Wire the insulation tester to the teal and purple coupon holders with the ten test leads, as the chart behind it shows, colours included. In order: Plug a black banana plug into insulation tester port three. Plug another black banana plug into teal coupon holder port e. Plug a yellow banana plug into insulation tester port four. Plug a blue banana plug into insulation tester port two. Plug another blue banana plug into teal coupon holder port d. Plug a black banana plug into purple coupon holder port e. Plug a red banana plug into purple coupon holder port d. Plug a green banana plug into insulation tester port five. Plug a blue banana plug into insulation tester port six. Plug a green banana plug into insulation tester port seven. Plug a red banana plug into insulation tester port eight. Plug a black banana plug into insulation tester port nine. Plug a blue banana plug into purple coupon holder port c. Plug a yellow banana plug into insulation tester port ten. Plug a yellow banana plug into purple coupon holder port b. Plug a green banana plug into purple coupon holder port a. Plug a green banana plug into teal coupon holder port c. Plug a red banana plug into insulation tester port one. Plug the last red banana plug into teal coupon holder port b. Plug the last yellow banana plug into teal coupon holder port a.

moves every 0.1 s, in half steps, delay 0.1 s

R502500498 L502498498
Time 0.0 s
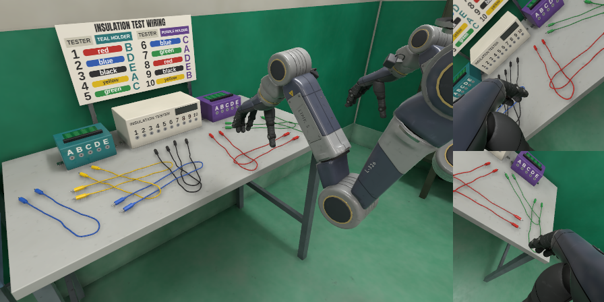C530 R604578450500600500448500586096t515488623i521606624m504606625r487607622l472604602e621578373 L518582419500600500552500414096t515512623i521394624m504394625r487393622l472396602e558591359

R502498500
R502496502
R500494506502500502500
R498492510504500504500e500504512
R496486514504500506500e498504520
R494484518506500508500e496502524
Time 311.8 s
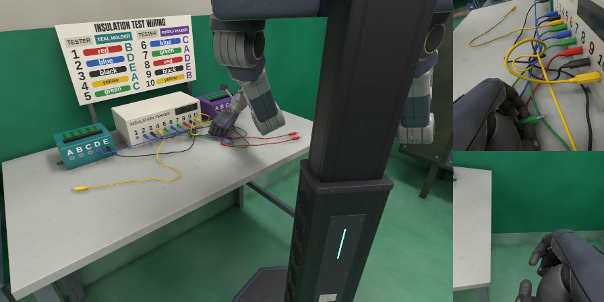C530 R638592518460591495487500599012t517528606i517566608m506543574r490540566l479539559e640591438 L483631522468591525562500579000t518465606i519444607m507457570r490460563l479461557e530585454

L503446432500486500500t501485491i503515491m500500497r500500497l500500498
L483446418502484500500t501489494i502511494m500500497r500500497l500500498e515512458
L459450415502484500500t501488493i502513493m500500497l500500498e525504464
L441462419500486498500t501485491i503515491m500500497r500499497l500499498e524500472
L429472423500488498500t501483490i503517490m500499498l500499498e522496482
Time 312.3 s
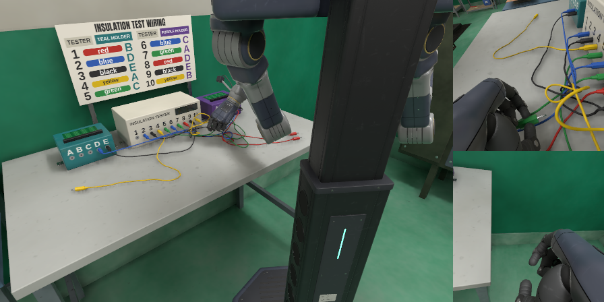C530 R638592518460591495487500599012t517528606i517566608m506543574r490540566l479539559e640591438 L480617505465591522552499585000t518465606i519443607m507457565r490460559l479460553e533588444

L423484431502490498500i502516490m500499498e518494492
L421492435504492498500m500499499r499499499l500499499e500502494
L417494437504492500500t502481488i504518488m500499499r499498499
L417494439504492500500
L417496441504492498500t501486492i503514492m500499499l500499499
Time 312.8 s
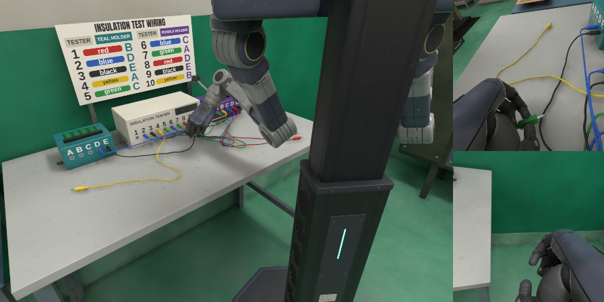C530 R638592518460591495487500599012t517528606i517566608m506543574r490540566l479539559e640591438 L459613486465591522544495590000t518465606i519444607m507455563r490459556l478459551e534589441

L417496441504494498500t501490495i502510495r500499499
L419496439504494500500t501489494i502510494
L421494441504494500500t501487492i503513492
L435494451504494500500t500489494i502511494r500499500
L451498465504496500500t501487492i503513492
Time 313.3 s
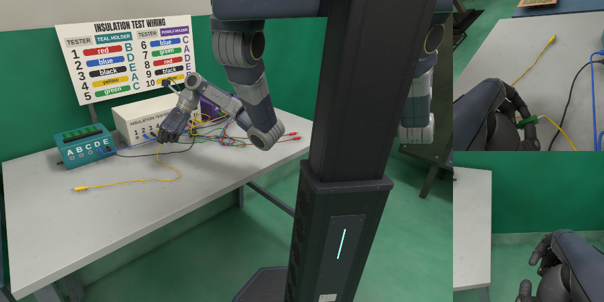C530 R638592518460591495487500599012t517528606i517566608m506543574r490540566l479539559e640591438 L437612470466591523538491592001t518465606i519444608m507454562r490457555l478458550e525592443

L474498480502498500500t501487493i503512493
Lt500490495i502509495
Lm500500501
Ll500500501
L496500496
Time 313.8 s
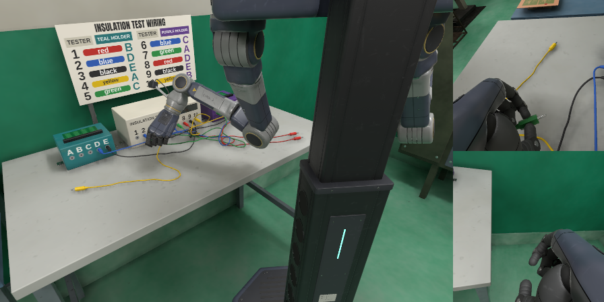C530 R637592518460591495487500599012t517528606i517566608m506543574r490540566l479539559e640591438 L430611466466591524536490593001t518465606i519444608m507454562r490457555l478458550e523592446

L476502490502506500500
L456502483504512498500
L436500475506516496500t501489494i502511494
L424500471508518496500t501487492i502513492
L417502469508520496500t501484491i501515491
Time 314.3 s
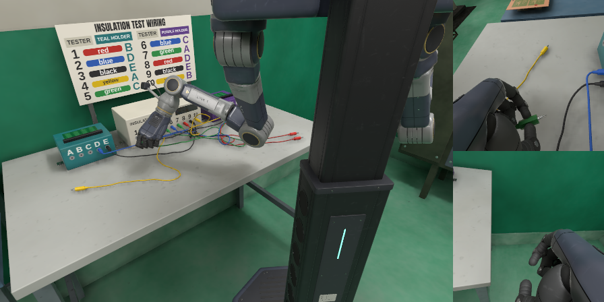C530 R638592518460591495487500599012t517528606i517566608m506543574r490540566l479539559e640591438 L424611463468591527542488590001t518465606i519444608m507454563r490456555l478458551e518591449

L417502469508522496500t502482489i499516489
L422500473508522498500t502480487i502518487
L424500477508524498500t503478486i504519486
L426502481508526496500
L428502485506526496500
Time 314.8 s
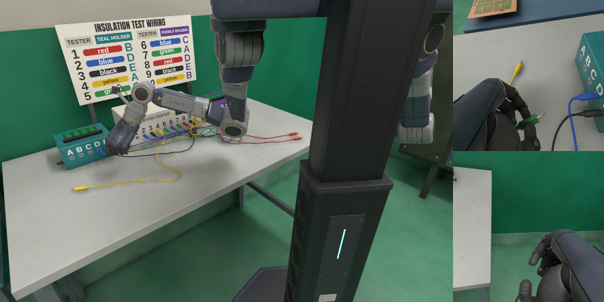C530 R637592518460591495487500599012t517528606i517566608m506543574r490540566l479539559e640591438 L400612456480590540559478577001t519465606i519444607m507454563r490456555l478458551e501587459

L430504489506526496500
L434506493506526496500
L442512501504520498500
L452520511502514500500
L464526521502508500500t501481488i504518487
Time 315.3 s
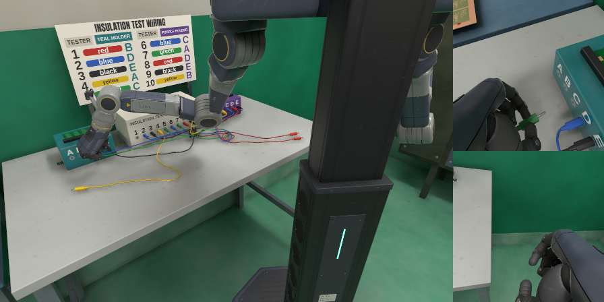C530 R637592518460591495487500599012t517528606i517566608m506543574r490540566l479539559e640591438 L384614455494588547574472562000t520465606i519444607m507454563r490456555l478458551e479580462

L472528524t501483490i504516489
L478528522t500485491i503515490l501500500
L484524520t500484491
L490512512t500482489i504517488
Lt500486492i503514491m500500499
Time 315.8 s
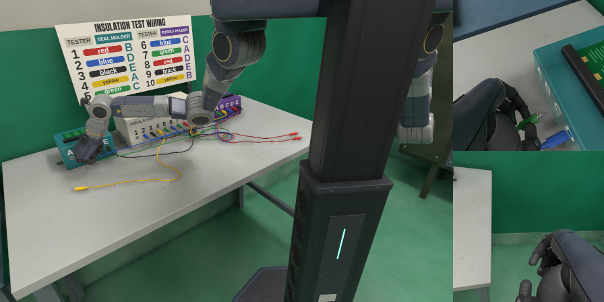C530 R637592518460591495487500599012t517528606i517566608m506543574r490540566l479539559e640591438 L375622461497588548576471557001t519465606i519444608m507454563r490456555l478458551e474578462

hold
Lt500487493i503513492
Lt499491495i502509494
hold
L502500496t499490495m500500501
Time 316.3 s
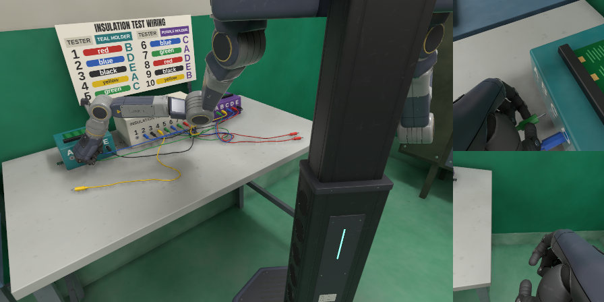C530 R637592518460591495487500599012t517528606i517566608m506543574r490540566l479539559e640591438 L374622462497588548576471558001t519465606i519444608m507454562r490456555l478458551e474578462

hold
L502498498
hold
hold
hold
hold
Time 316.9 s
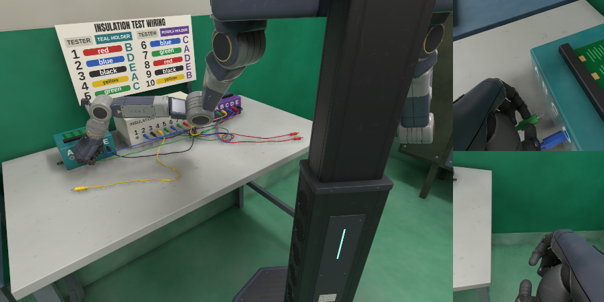C530 R637592518460591495487500599012t517528606i517566608m506543574r490540566l479539559e640591438 L375622462497588548576471558001t519465606i519444607m507454563r490456555l478458551e474578462

hold
L498502504
L496504510502502500500
L496502510
L496500506
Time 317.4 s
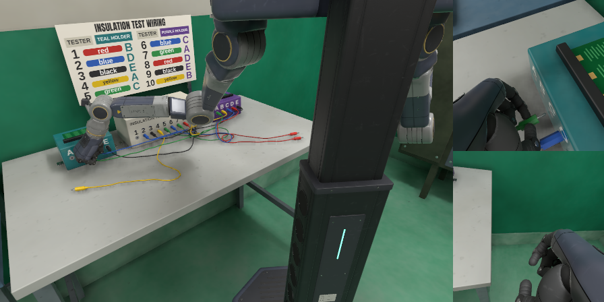C530 R637592518460591495487500599012t517528606i517566608m506543574r490540566l479539559e640591438 L374623463497587549577471557001t518465606i519444607m507454563r490456555l478458551e474578462

L494498504
L492496504
L492494506
L492494506
Lt501488494i503512493
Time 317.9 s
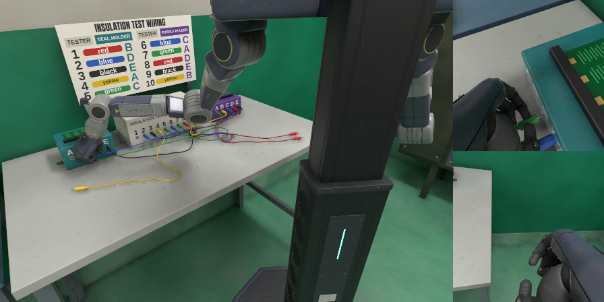C530 R637592518460591495487500599012t517528606i517566608m506543574r490540566l479539559e640591438 L373623465497587549577470557001t518465606i519444607m507454563r490456555l478458551e473577463

L496496502t502486492i503514491
Lt502483491i503516490
Lt503481489i504517488
L496496504t503478486i504520485
L494494508500498500500i504520485
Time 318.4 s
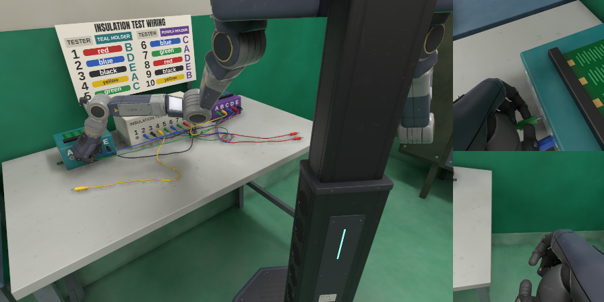C530 R637592518460591495487500599012t517528606i517566608m506543574r490540566l479539559e640591438 L372622465497587549577470557001t517465606i519444608m507454563r490456555l478458551e472576463

L490492514500496500500i505521485
L490494516500494502500t504478486
L490492518502494502500
L488492520
L486494520
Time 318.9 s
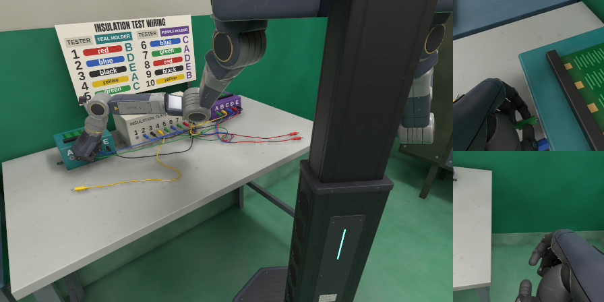C530 R638592518460591495487500599012t517528606i517566608m506543574r490540566l479539559e640590438 L371622466495587548574470561001t516465606i519444608m507454563r490456555l478458551e472575463

hold
L490494514
hold
L492494512
L494496508500504502500
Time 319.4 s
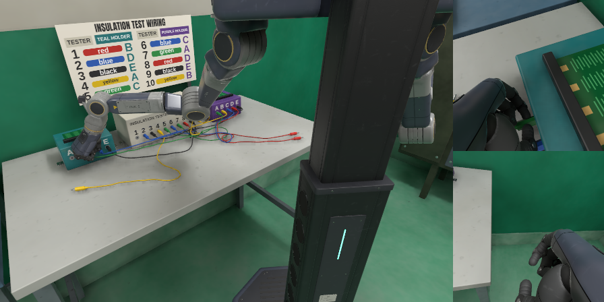C530 R638592518460591495487500599012t517528606i517566608m506543574r490540566l479539559e640590438 L371622467495587548573470561001t515465606i518444608m507454563r490456555l478458551e471575464

L498496502500506502500
L500498498502508500500
L502498496502506500500
L504498496500504500500
hold
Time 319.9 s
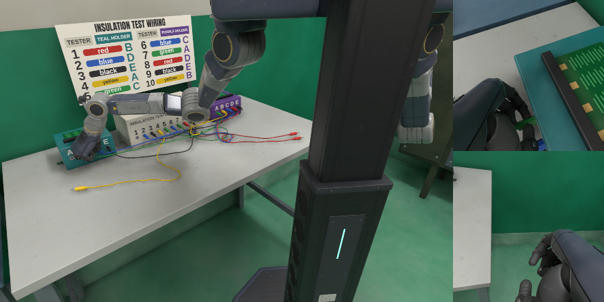C530 R637592518460591495487500599012t517528606i517566608m506543574r490540566l479539559e640590438 L371622467497587549576470558001t516465606i518444608m507454563r490456555l478458551e471575463

hold
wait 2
Lt501488494i502512493
Lt499500500i500501500
Lt500502500i499499500
Lt499503501i496498499
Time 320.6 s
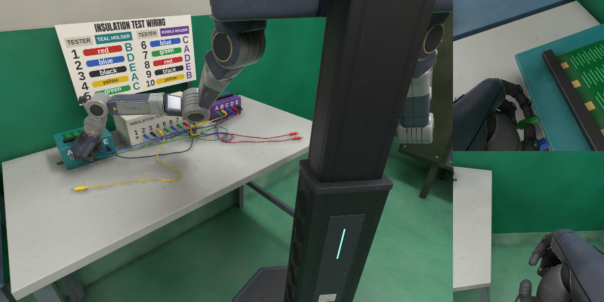C530 R637592518460591495487500599012t517528606i517566608m506543574r490540566l479539559e640591438 L371622466497587548576470557002t518465606i523443610m507454563r490456555l478458551e471575463

Lt500503500i498497499
L500500498t500507501i499492499m500501503r500501502l500501501
Li499492499m500502507r500503504l501502505
Lt500502499i499495499m500502507r500501505l500501503
Lt500500499m499501507r500503505l501502505
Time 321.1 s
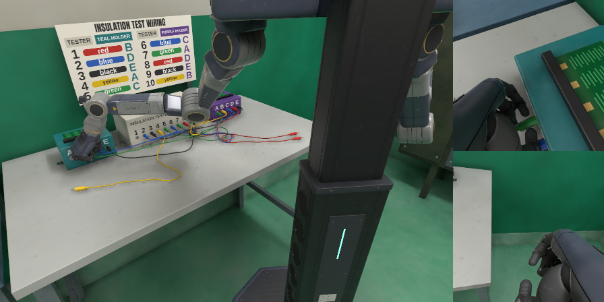C530 R637592518460591495487500599012t517528606i517566608m506543574r490540566l479539559e640591438 L371622467497587549577471557012t517472607i518435608m507456566r490458557l478459552e471575463

Lm499500505r500501506l500500503
L502488494l500500503e500494508
L500470486500500502500l500500502
L516454472496502506500m500500501r500500502
L545444455490504514500
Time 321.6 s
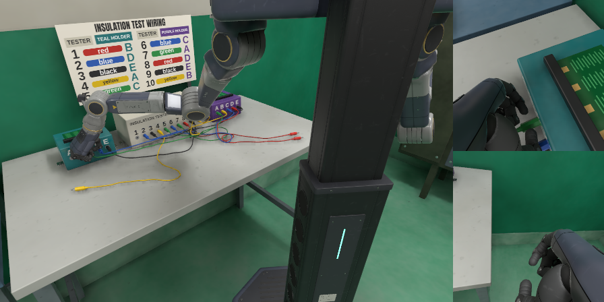C530 R637592518460591495487500599012t517528606i517566608m506543574r490540566l479539559e640591438 L371619466497587549577471557012t517472606i517434607m506457573r490460565l478460558e471574464

L577454463488514516500l501500501
L608476492492528512500
L624494516496536506500l500501501
L628502526498540502500l500501501
L620504526500540502500
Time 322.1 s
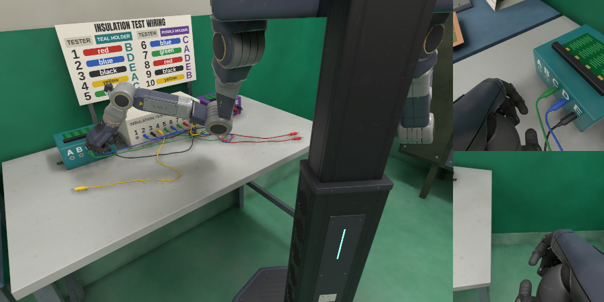C530 R637592518460591495487500599012t517528606i517566608m506543574r490540566l479539559e640591438 L393610461494590543588485544012t517472606i517434607m506457574r490460566l479460559e493588458

L608504522500536502500
L600504518500532500500
L590502519500530500500
L584500519502528500500e497496328
L584502517502528500500e494480356
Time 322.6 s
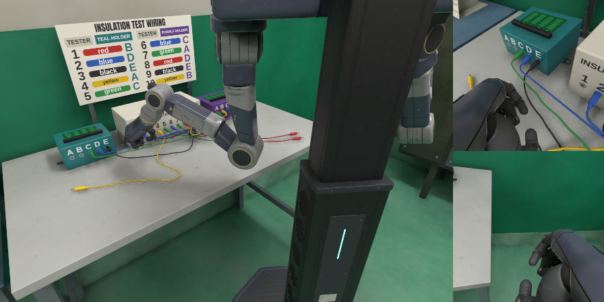C530 R638592518460591494487500599012t517528606i517566608m506543574r490540566l479539559e640591438 L423610468505591541598488514012t517472606i517434607m506457574r490460566l479461560e509598421

L600506520500532500500
L618506526500536500500
L626504528502538500500
L628502528502540502500
L628500528502542502500
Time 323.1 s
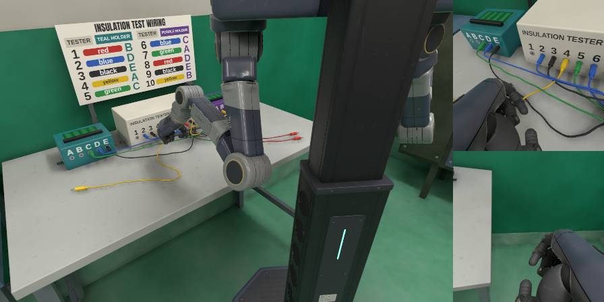C530 R637592518460591494487500599012t517528606i517566608m506543574r490540566l479539559e640590438 L452611474516591538598490483012t517472606i517434607m506457574r490460566l479461560e507589385

L626500528502540502500e469470454
L626502528502540502500
L626502528502540500500
L626502528502540500500
L626502528502540502500
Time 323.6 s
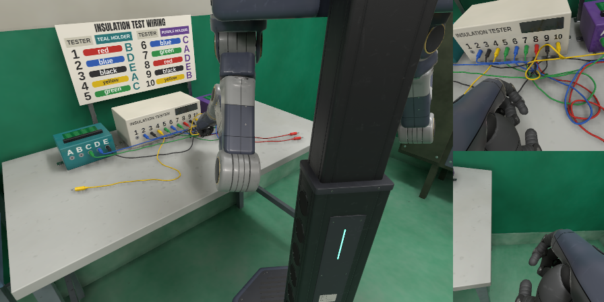C530 R637592518460591495487500599012t517528606i517566608m506543574r490540566l479539559e640590438 L488611482527591531585493447012t517472606i517434607m506457574r490460566l479461560e500582375

L626506528502540502500e467522541
L624508528502540502500e473528552
L624512528504540502500e487534562
L625512530504540500500e497536568
L626512528504540500500
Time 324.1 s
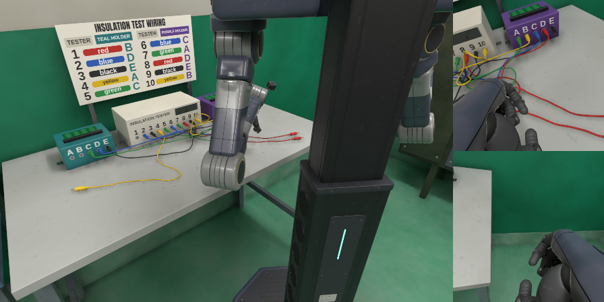C530 R637592518460591495487500599012t517528606i517566608m506543574r490540566l479539559e640590438 L524613491534591521559497419012t517472606i517434607m506457574r490460566l479461560e493589388

L626514528504540500500
L618520526502538500500
L608526524502534500500
L572536515502524500500
L530544506
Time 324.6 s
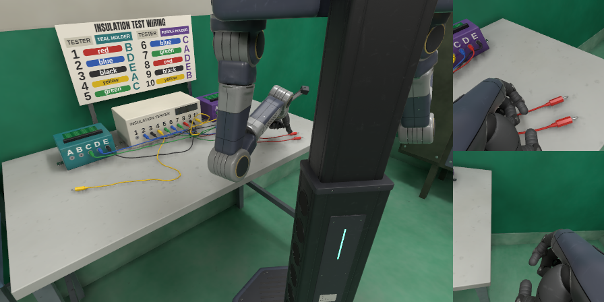C530 R638592518460591495487500599012t517528606i517566608m506543574r490540566l479539559e640590438 L558618498539592510526500403012t517472606i517434607m506457574r490460566l479461560e497597408

L504530500502502498500
L496510498
hold
hold
hold
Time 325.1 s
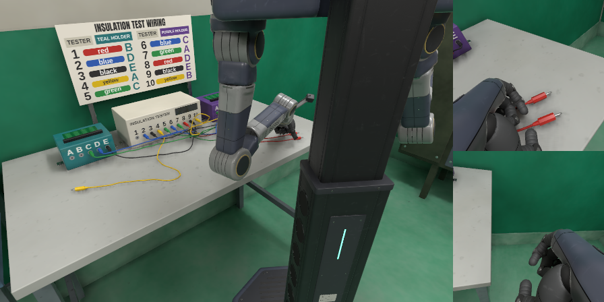C530 R638592518460591495487500599012t517528606i517566608m506543574r490540566l479539559e640591438 L562625499540591509521501402012t517472606i517434607m506457574r490460566l479461560e498597409

L498500498
hold
L496500498
hold
hold
L512504506
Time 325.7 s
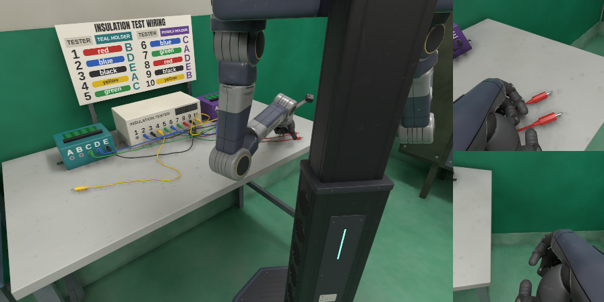C530 R638592518460591495487500599012t517528606i517566608m506543574r490540566l479539559e640591438 L562625499540591509522500402012t517472606i517434607m506457574r490460566l479461560e497597409

L524512512
L526518512
L522522508
L512524504
L502522500
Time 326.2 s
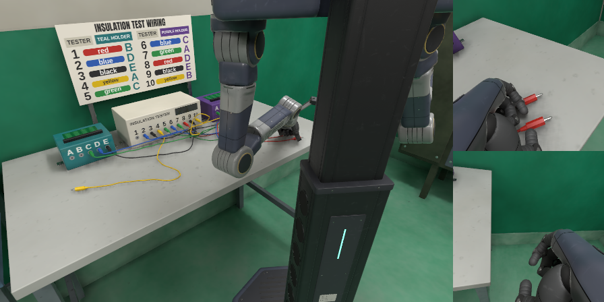C530 R638592518460591495487500599012t517528606i517566608m506543574r490540566l479539559e640590438 L567629502540591509522500402012t517472606i517434607m506457574r490460566l479461560e499597414

L496514496498500500500i500500501
L496510498
L498502500
hold
hold
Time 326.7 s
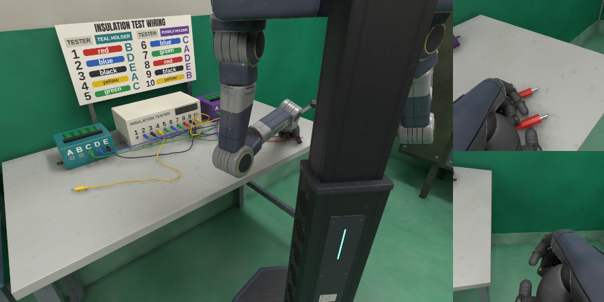C530 R638592518460591495487500599012t517528606i517566608m506543574r490540566l479539559e640590438 L568632502540591509521500402011t517472606i518435607m506457574r490460566l479461560e500597414

Lt500496500i500504500
Li500505500
Lt500496500
Lt500497500i501505500
Li501505500
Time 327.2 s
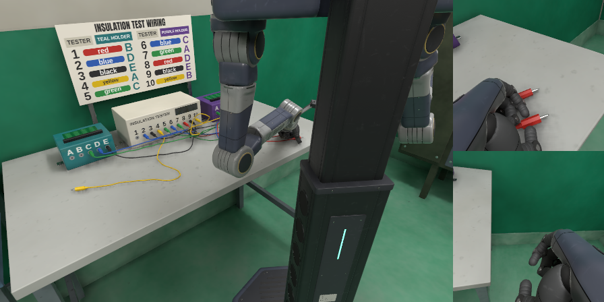C530 R638592518460591495487500599012t517528606i517566608m506543574r490540566l479539559e640590438 L568632502540591509522500402006t518469606i518439607m506457574r490460566l479461560e500597414

Lt500498500
Lt500501500i499500500
Lt501494497i501507496m500500499r500500498l500500499
Lt502485492i503514491m500500497r500500497l501500497
Lt502479488i504519487
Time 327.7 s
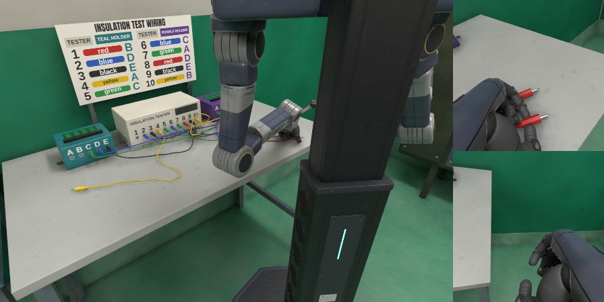C530 R638592518460591495487500599012t517528606i517566608m506543574r490540566l479539559e640591438 L568632502540591509522500402001t518466605i519443607m506457573r490460565l478461559e500597414

L498496498t502482490i504516490m500500497r500500497l501499497
L498482498t501485493i503514493m500500497r500500497l501499497
L494464498500498500500t501490495i502510495m500500497
L468448487500488500500t501491496i502509496m500500497r500500497l500500498
L438442475500474500500m500500497r500500497l500500498
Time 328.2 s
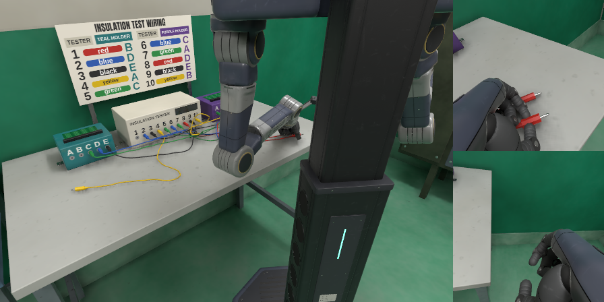C530 R638592518460591495487500599012t517528606i517566608m506543574r490540566l479539559e640591438 L566627502539591509523500403000t518465606i519444607m506457568r490460561l479460555e500598414

L405456462500460500500t501490495i502510495m500500497l500500498
L383474452500450500500t501487493i501512493m500500497r500499497l500499498
L373482450500444500500t501485491i501514491
L371484450500442500500t502483489i500516489m500499498l500499499
L371486450498440500500t504481487i500517488r499499499l500499499
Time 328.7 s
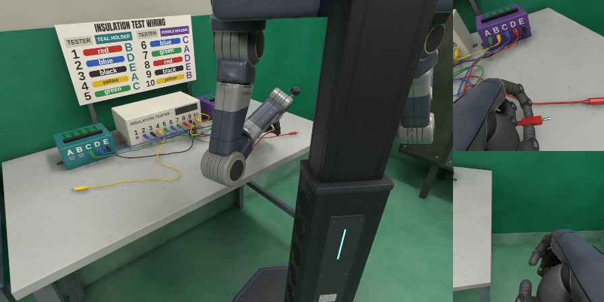C530 R637592518460591495487500599012t517528606i517566608m506543574r490540566l479539559e640591438 L538617491532591525562499421000t516465606i522444607m506457564r490459557l479459552e493593398

L371488452498438498500t504479486i502519486m500499499e489466436
L373490452498438496500i504519487m500499499r500498499e499468442
L373492452496436496500t503480487e515472446
L371492452496434494500e529476456
L371492454498434494500e537482465
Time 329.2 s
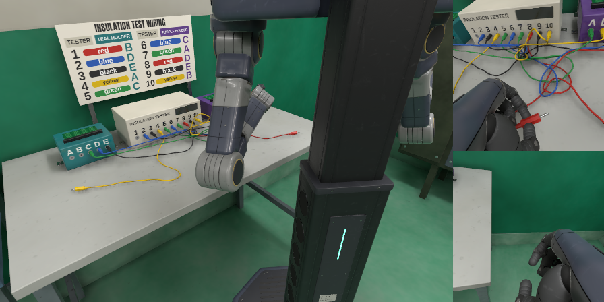C530 R637592518460591495487500599012t517528606i517566608m506543574r490540566l479539559e640590438 L503614479517591537595495469000t518464606i519444607m506455562r490458556l478458551e492584380

L371492458498438494500e548496483
L369494468500442492500e556512509
L368496482502448492500e555532543
L368496498502454492500e545550581
L368500510502462490500
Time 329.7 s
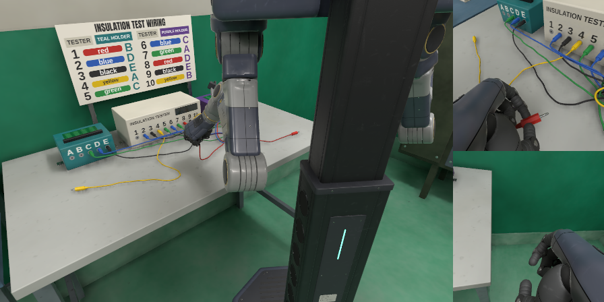C530 R638592518460591495487500599012t517528606i517566608m506543574r490540566l479539559e640590438 L470612471504590543598488518000t518464606i519444607m506455562r490457556l478458551e505585379

L366502520504466488500
L368502524504468488500
L370502526506470490500
L376506530506472492500
L387512532504476494500
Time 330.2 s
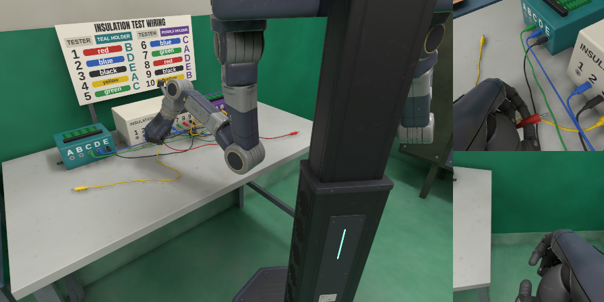C530 R637592518460591495487500599012t517528606i517566608m506543574r490540566l479539559e640590438 L430613478500588547583474550000t518464606i519444607m506455562r490457556l478458551e508598419

L415524535502484498500
L443534537502492500500
L465536535
L478530528
L490516516t503478487i505521486r499499500
